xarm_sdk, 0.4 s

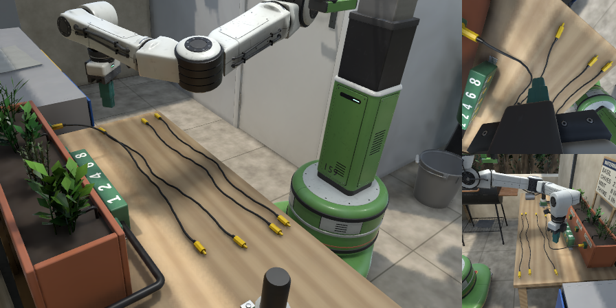R 776 -224 145, 0 0 -100, -74 -68 0, 0. Base. Camera 1109 761 613, -52 -67 -53, -80 59 5
arm.set_servo_cartesian([776.2, -224.4, 145.3, 179.9, -0.3, -47.5])
arm.set_gripper_position(0)
base.move(0.0, 0.0, 0.0)

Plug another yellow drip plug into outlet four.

arm.set_servo_cartesian([774.9, -250.4, 141.2, 179.9, -0.2, -60.8])
arm.set_gripper_position(244)
base.move(0.0, 0.1, 0.0)
